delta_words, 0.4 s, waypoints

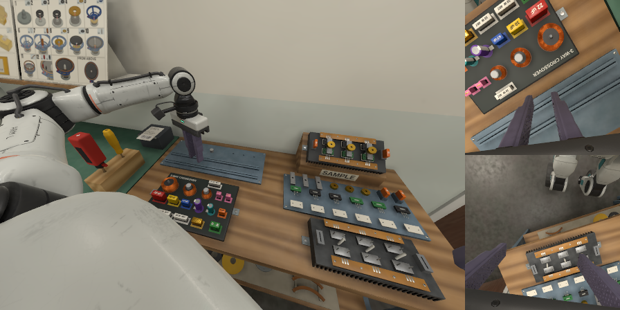R 364 236 25, 0 100 0, -75 0 66, 128. L -135 373 439, 0 100 -1, -78 1 63, 32. Base. Head 41 40. Camera 471, 0 64 77, 100 0 0

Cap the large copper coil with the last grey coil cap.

R right 0 tipaway 0 L right 24 down 2 away 102 cw 36 B500500500
